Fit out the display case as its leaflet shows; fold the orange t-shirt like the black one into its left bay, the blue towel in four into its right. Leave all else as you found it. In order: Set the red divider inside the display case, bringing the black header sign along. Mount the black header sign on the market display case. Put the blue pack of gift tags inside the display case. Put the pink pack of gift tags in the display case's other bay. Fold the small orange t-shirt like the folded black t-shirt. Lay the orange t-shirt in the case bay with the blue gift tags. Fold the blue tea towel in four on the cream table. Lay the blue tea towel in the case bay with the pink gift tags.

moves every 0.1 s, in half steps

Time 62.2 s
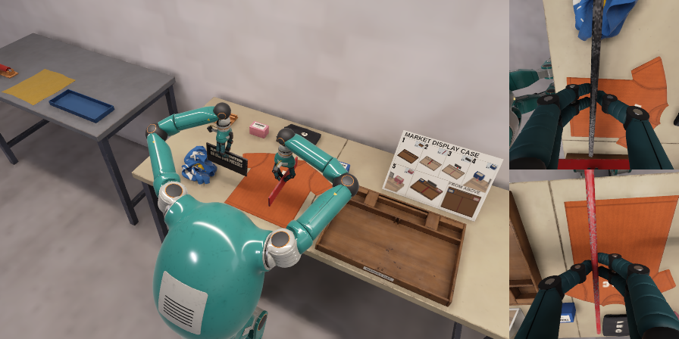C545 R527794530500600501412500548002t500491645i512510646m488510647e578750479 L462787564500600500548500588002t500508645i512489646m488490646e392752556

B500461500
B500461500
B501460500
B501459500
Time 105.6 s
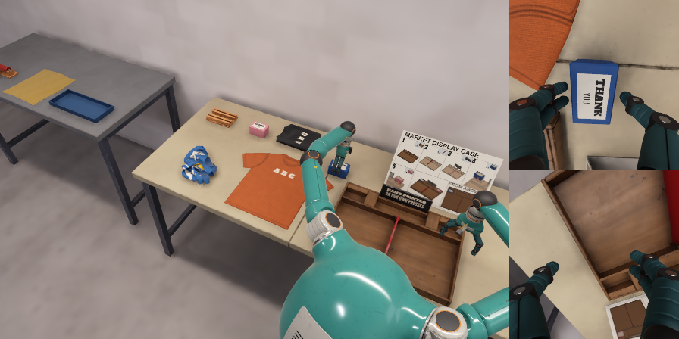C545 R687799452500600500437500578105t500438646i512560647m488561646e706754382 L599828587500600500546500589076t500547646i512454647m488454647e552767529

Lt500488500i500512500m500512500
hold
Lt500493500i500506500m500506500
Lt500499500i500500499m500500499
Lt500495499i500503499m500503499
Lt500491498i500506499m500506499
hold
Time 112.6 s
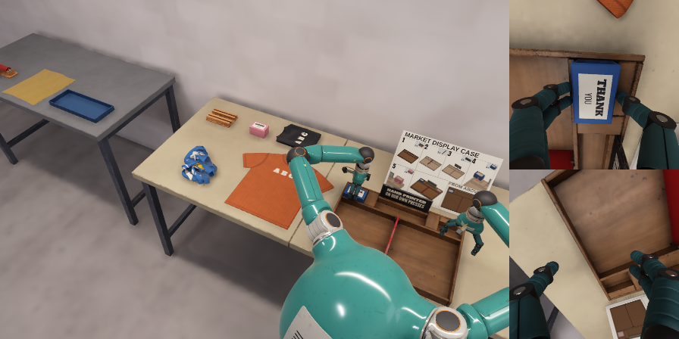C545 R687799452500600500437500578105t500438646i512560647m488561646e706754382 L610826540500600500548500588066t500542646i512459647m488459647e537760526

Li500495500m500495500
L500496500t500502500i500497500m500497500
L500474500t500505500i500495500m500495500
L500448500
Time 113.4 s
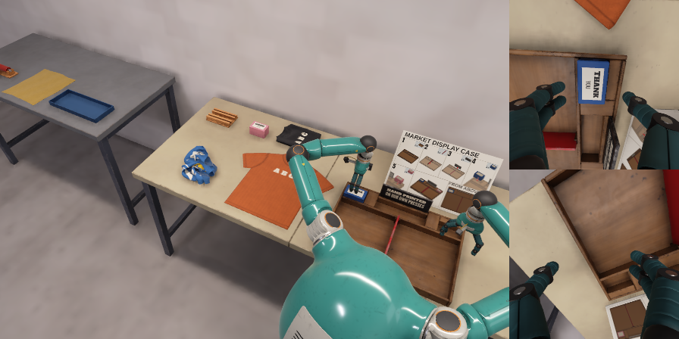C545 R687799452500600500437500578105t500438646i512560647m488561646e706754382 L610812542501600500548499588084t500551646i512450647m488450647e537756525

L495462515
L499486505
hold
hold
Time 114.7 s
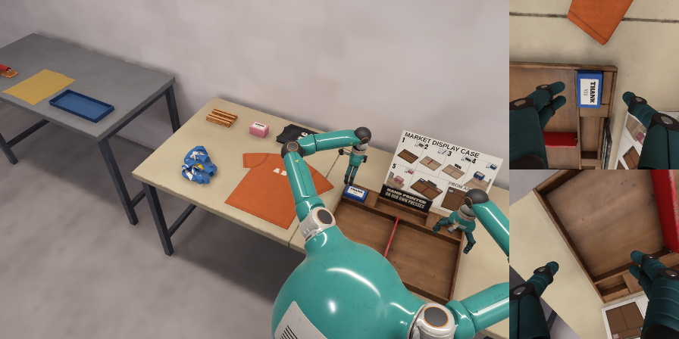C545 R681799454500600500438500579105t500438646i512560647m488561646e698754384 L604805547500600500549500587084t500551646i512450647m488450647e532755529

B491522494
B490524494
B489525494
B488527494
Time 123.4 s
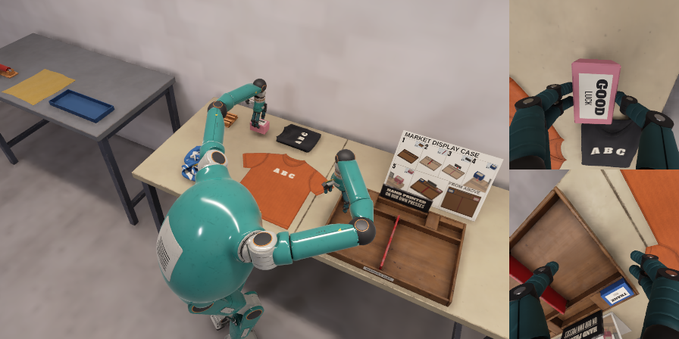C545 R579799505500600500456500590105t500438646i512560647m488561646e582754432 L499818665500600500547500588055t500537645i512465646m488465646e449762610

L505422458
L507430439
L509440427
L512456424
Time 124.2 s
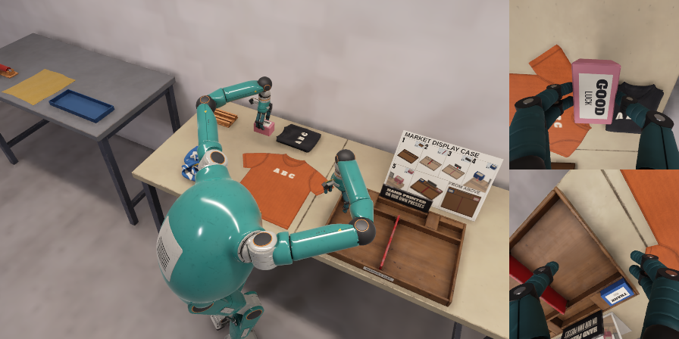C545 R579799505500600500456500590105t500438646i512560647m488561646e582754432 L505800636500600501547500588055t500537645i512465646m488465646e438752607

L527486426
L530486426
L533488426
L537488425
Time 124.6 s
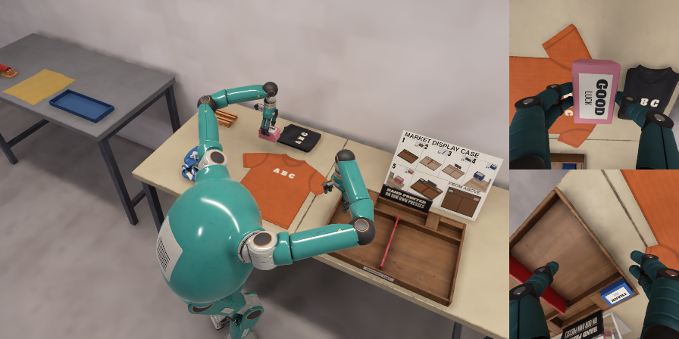C545 R579799505500600500456500590105t500438646i512560647m488561646e582754432 L512797620500600501548499588055t500537645i512465646m488465646e439751607

L539488424e531502504
L540490422e538498503
L541492421
L546494420499502501500
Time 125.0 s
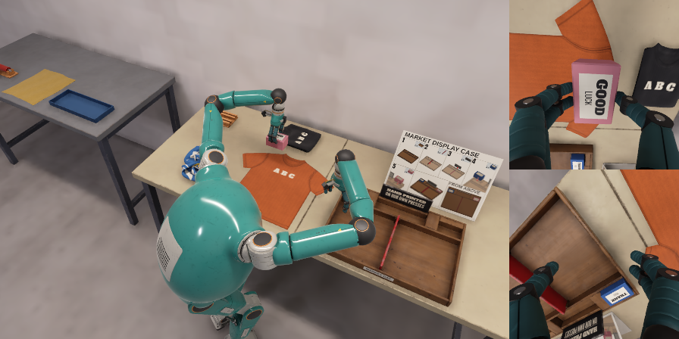C545 R579799505500600500456500590105t500438646i512560647m488561646e582754432 L521796603500600500548500588055t500537645i512465646m488465646e447752608

L549494420
L552492417
L553494416
L556496416
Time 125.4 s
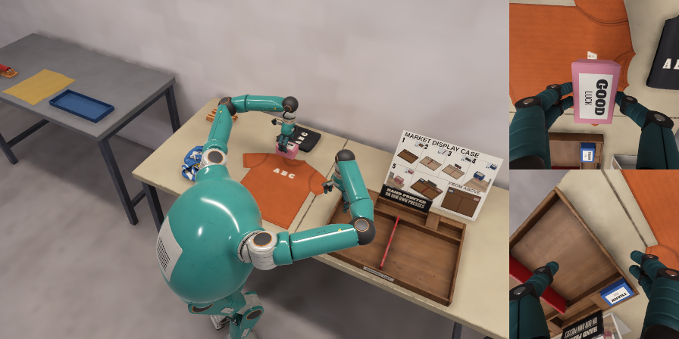C545 R579799505500600500456500590105t500438646i512560647m488561646e582754432 L533795585500600500548500588055t500537645i512465646m488465646e463754608

L559496416
L563496415499502499500
L561498419e583500469
L539500451e550494478
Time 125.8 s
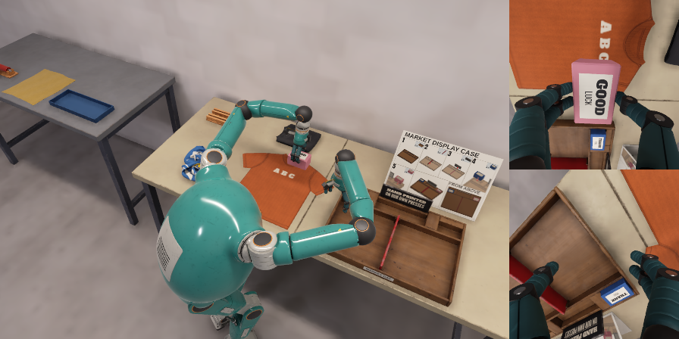C545 R579799505500600500456500590105t500438646i512560647m488561646e582754432 L546794568500600500549500587055t500537645i512465646m488465646e481755603

L513498482
hold
L497500503
hold
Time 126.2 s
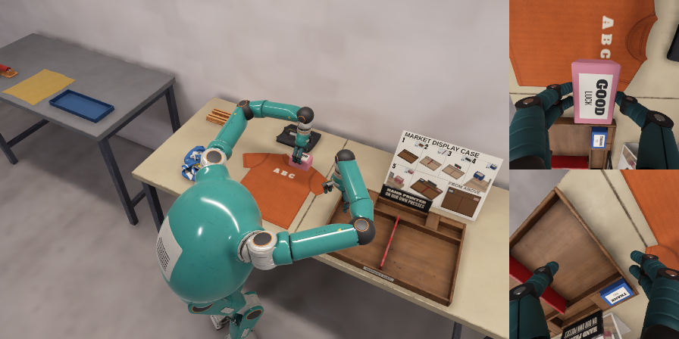C545 R579799505500600500456500590105t500438646i512560647m488561646e582754432 L547794567500600500549500587055t500537645i512465646m488465646e483755602

hold
hold
B501498500
B503495500
B504492500
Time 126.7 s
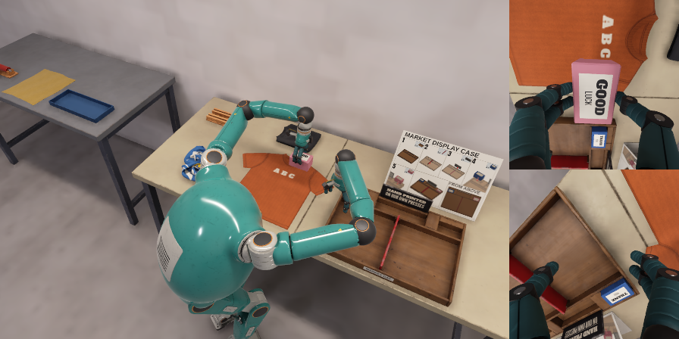C545 R579799504500600500456500590105t500438646i512560647m488561646e583754432 L547794567501600499549500587055t500537645i512465646m488465646e484755601

B505490500
B507488500
B508485500
B509482500
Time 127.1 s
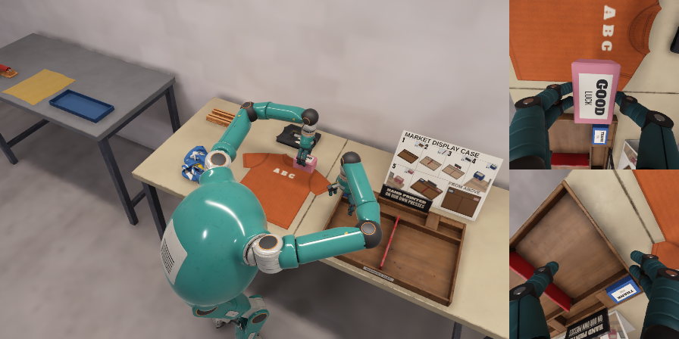C545 R584799501500600500456500590105t500438646i512560647m488561646e587754428 L552794564501600499549500587055t500537645i512465646m488465646e489755598

B511480501
B512478501
B513476500
B514474500
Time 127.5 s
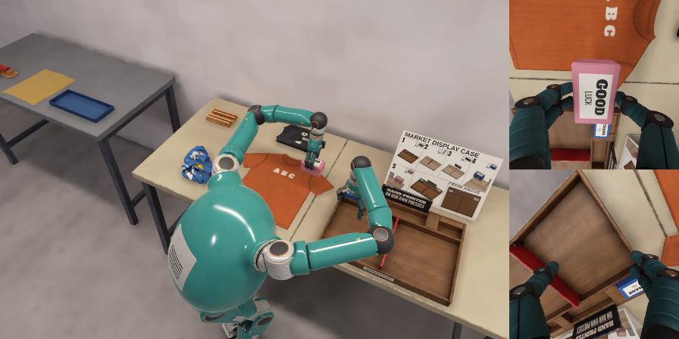C545 R593799495500600500456500590105t500438646i512560647m488561646e596754422 L561794557500600499549500587055t500537645i512465646m488465646e497755592

B515473500
B515471500
B516469500
B518467501
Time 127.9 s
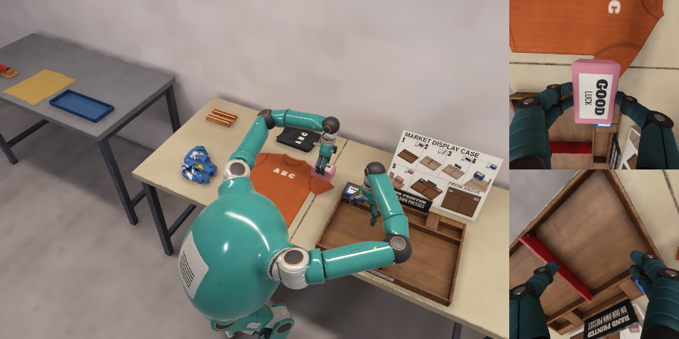C545 R605799486500600500456500590105t500438646i512560647m488561646e608754414 L572794549500600499549500587055t500537645i512465646m488465646e509755583

B519465501
B519464501
B520463500
B520463500
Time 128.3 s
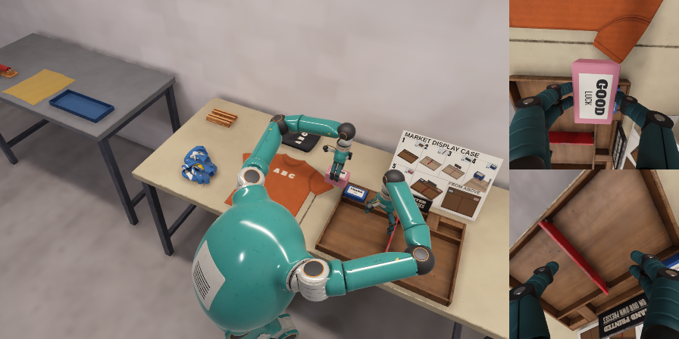C545 R619799476500600500456500590105t500438646i512560647m488561646e622754404 L587794539500600500549500587055t500537645i512465646m488465646e523755573

B520462500
B521461501
B522460501
B522460501
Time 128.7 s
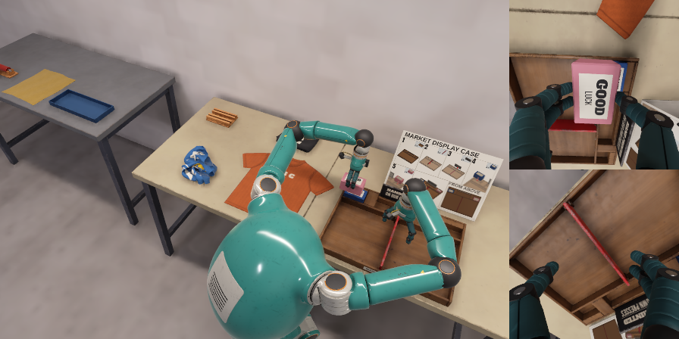C545 R635799466500600500455500590105t500438646i512560647m488561646e638754393 L602794528501600500549500587055t500537645i512465646m488465646e539755562

B521460500
B521460500
B521460501
B521460501
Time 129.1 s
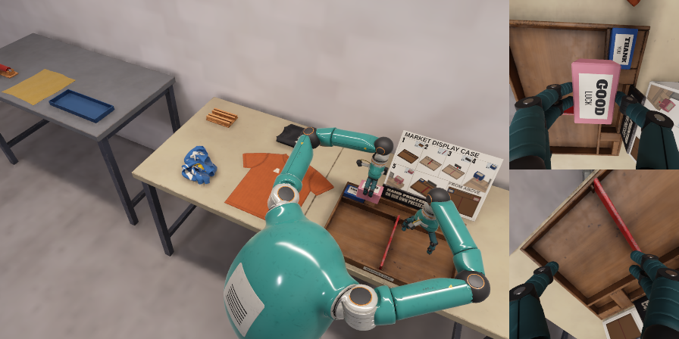C545 R651799454500600500455500589105t500438646i512560647m488561646e654754382 L618794517500600500548500588055t500537645i512465646m488465646e555755551

B521461500
B521462500
B521462501
B520463501
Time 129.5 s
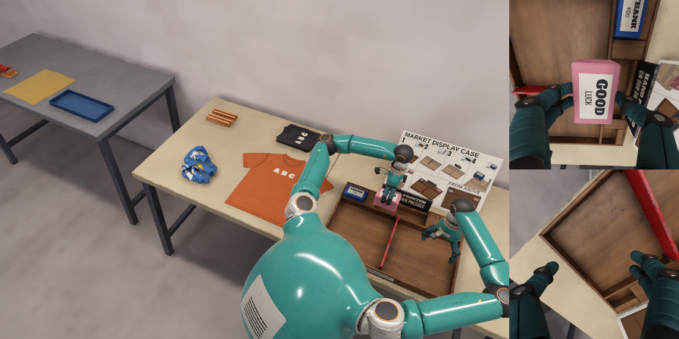C545 R665799445500600500455500589105t500438646i512560647m488561646e670754371 L632794507500600500548500588055t500537645i512465646m488465646e570755540

B519464500
B518466500
B517467500
B517469501
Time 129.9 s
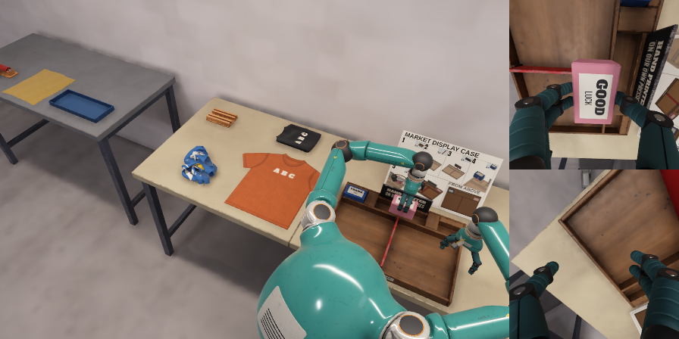C545 R679799435500600500455500589105t500438646i512560647m488561646e684754361 L646794497500600500548500588055t500537645i512465646m488465646e584755530

B516470501
B515472500
B514474500
B513476500
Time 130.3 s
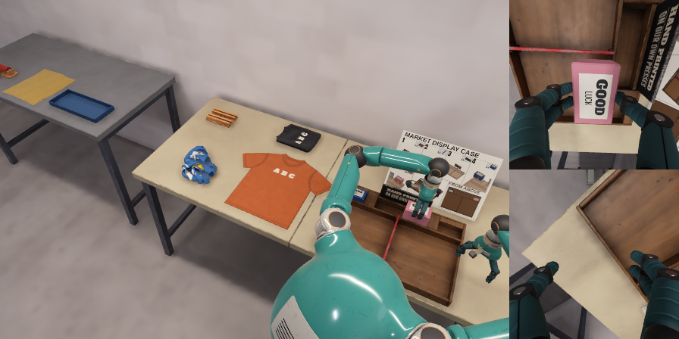C545 R692799426500600500455500589105t500438646i512560647m488561646e696754354 L659794488500600500548500588055t500537645i512465646m488465646e596755522

B512478500
B511480500
B509483501
B508485501
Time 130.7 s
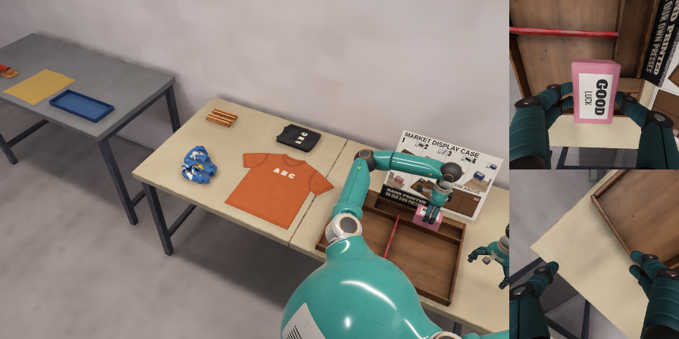C545 R701799420500600500455500589105t500438646i512560647m488561646e704754348 L668794482500600500548500588055t500537645i512465646m488465646e604755516

B507487500
B505490500
B504492500
B503495500
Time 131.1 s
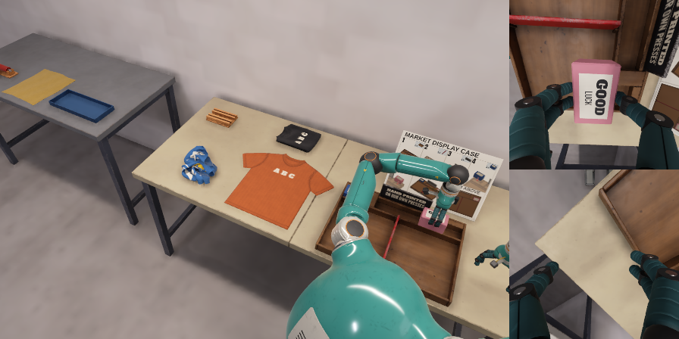C545 R705799417500600500455500589105t500438646i512560647m488561646e709754345 L672794479500600500548500588055t500537645i512465646m488465646e608755513

hold
hold
hold
hold
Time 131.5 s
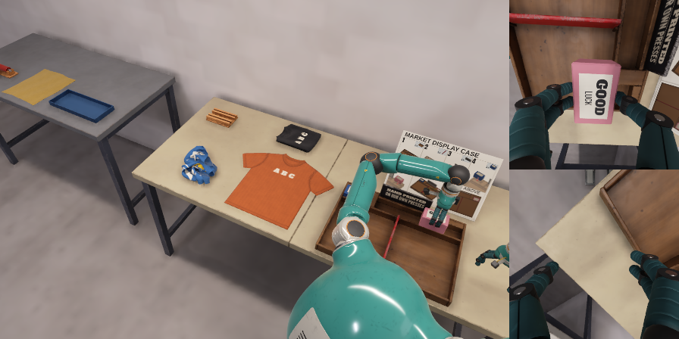C545 R705799417500600500455500589105t500438646i512560647m488561646e709754345 L672794479500600500548500588055t500537645i512465646m488465646e608755513

hold
L525506507
L550514514
L559522514
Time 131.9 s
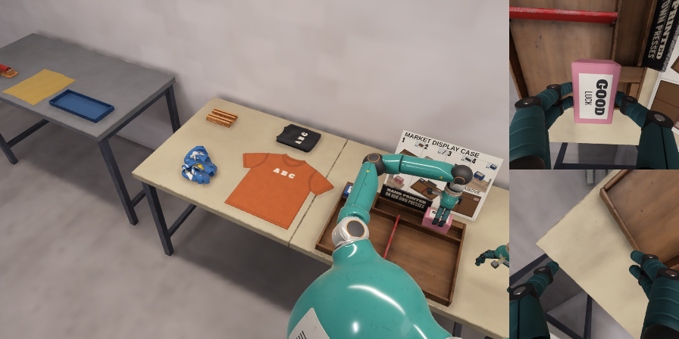C545 R705799417500600500455500589105t500438646i512560647m488561646e709754345 L677796481500600499548500588055t500537645i512465646m488465646e612756512

L556524514
L550526514
L547528514
L546532512503498500500
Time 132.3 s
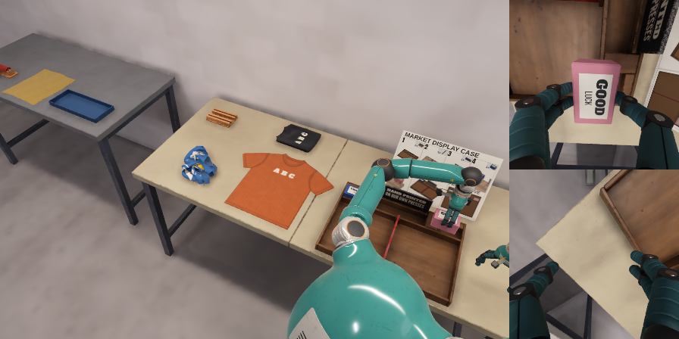C545 R705799417500600500455500589105t500438646i512560647m488561646e709754345 L689802484500600499548501588055t500537645i512465646m488465646e620759508

L543534512
L539536511
L535538512
L532544512
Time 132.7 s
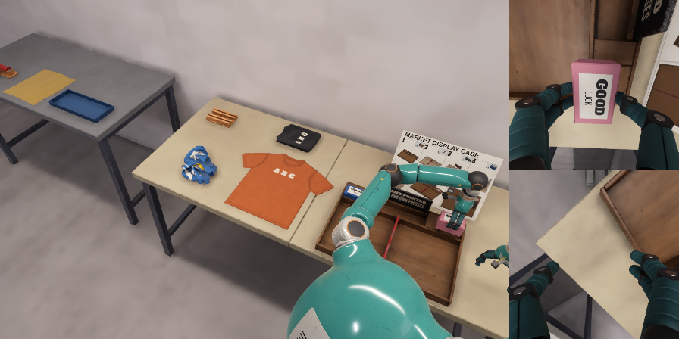C545 R705799417500600500455500589105t500438646i512560647m488561646e709754345 L698810487500600500547500588055t500537645i512465646m488465646e626763504

L528544510
L517530504
hold
hold
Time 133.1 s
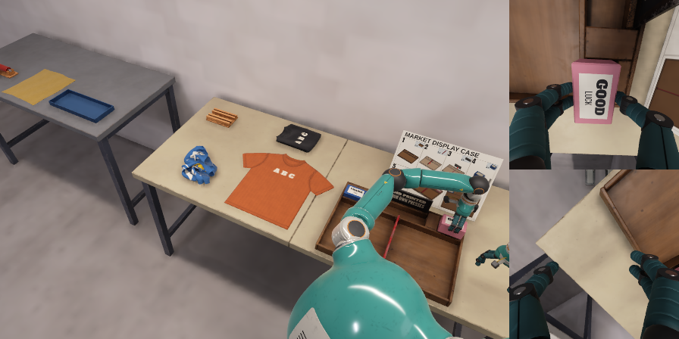C545 R705799417500600500455500589105t500438646i512560647m488561646e709754345 L701816488500600500547500588055t500537645i512465646m488465646e629766502

hold
L503500503
L504504507
L504506507
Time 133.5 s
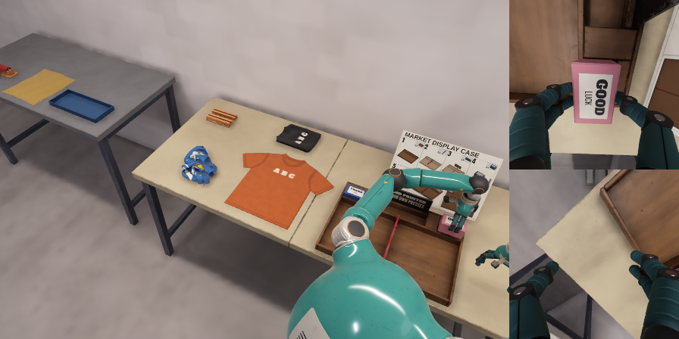C545 R705799417500600500455500589105t500438646i512560647m488561646e709754345 L702816489500600500547500588055t500537645i512465646m488465646e629766502

L505506506
L505504506
L504504507
L503502506
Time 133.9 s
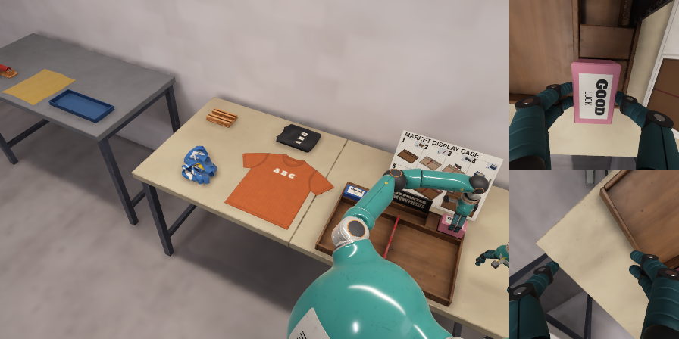C545 R705799417500600500455500589105t500438646i512560647m488561646e709754345 L703818490500600500547500588055t500537645i512465646m488465646e630767501

L501500501500502500500
hold
hold
L501500499
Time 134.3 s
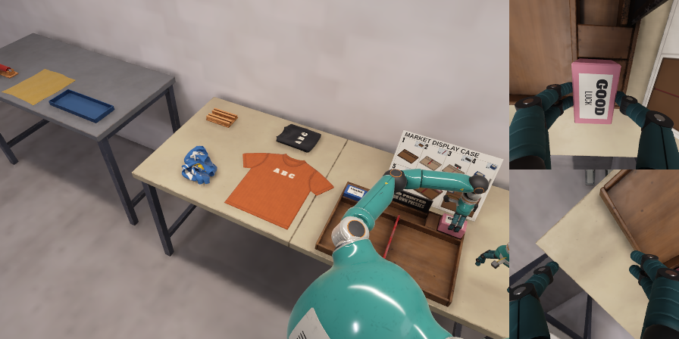C545 R705799417500600500455500589105t500438646i512560647m488561646e709754345 L703818491500600500548500588055t500537645i512465646m488465646e630767501

hold
L501504499
L500506500
L499506499
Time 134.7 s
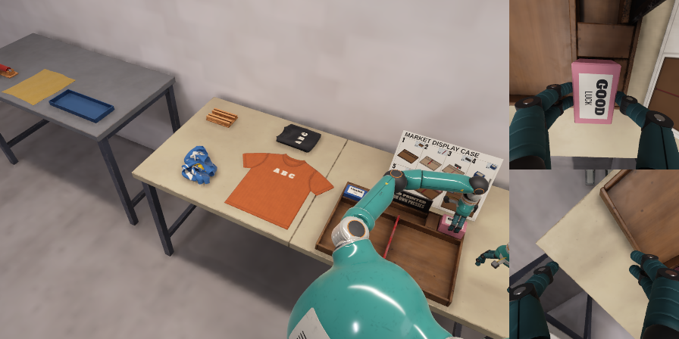C545 R705799417500600500455500589105t500438646i512560647m488561646e709754345 L703819490500600500548500588055t500537645i512465646m488465646e630767501

L500504500
L500502500
hold
hold
hold
